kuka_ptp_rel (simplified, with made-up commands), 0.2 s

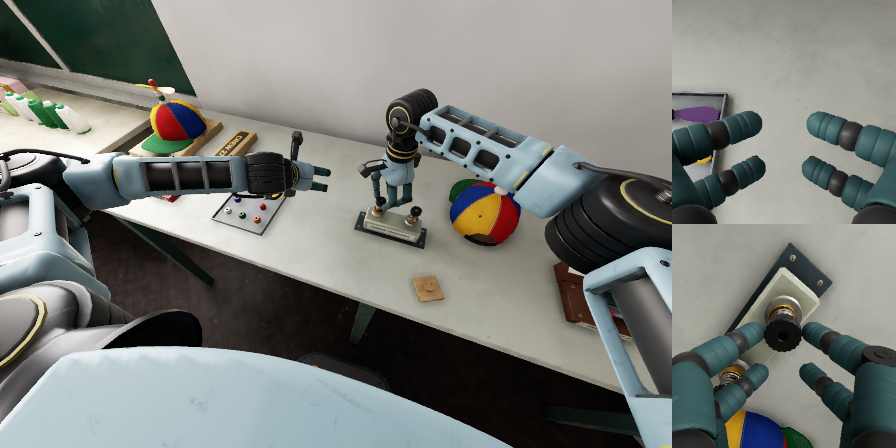R joints 90 5 -92 62 -89 88 -159, 534 12 111, -1 0 -100, 80 60 0, 26, tips 19 -22 131, 19 21 130, -19 20 131, -19 -21 130. L joints 82 67 -95 127 -147 62 -14, 540 226 126, 75 -2 -66, -2 -100 1, 26, tips 19 21 109, 19 -21 109, -19 -21 109, -19 21 109. Torso joints 673. Base. Head 17 54. Camera 124 23 543, 55 17 -81, 30 -96 0

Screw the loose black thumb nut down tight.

R: PTP_REL {A1 0.00, A2 0.05, A3 0.01, A4 -0.01, A5 0.03, A6 0.05, A7 -0.70}
R: GRIP(19.9)
R: SET_thumb({thumb_x 0.0, thumb_y 1.6, thumb_z 1.0})
R: SET_index({index_x 0.0, index_y -2.7, index_z 0.6})
R: SET_middle({middle_x 0.0, middle_y -1.7, middle_z 0.6})
R: SET_ring({ring_x 0.0, ring_y 1.2, ring_z 0.6})
L: GRIP(26.8)
